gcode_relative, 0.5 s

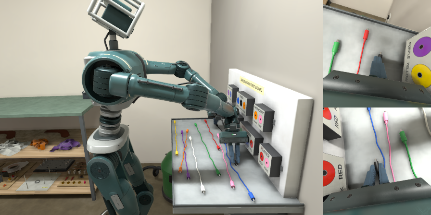R 535 -148 16, 0 -52 -86, -100 -1 1, 12. L 540 280 27, 2 54 -84, 100 0 3, 0. Base. Camera 263 -964 507, -4 96 -29, 100 3 -4

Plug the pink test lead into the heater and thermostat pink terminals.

T1 G91 G1 X0.0 Y0.0 Z0.0 A0.0 B0.0 C0.0 S0.1
T2 G91 G1 X-1.6 Y-2.9 Z18.3 A-0.6 B-5.8 C-0.4 S25.0
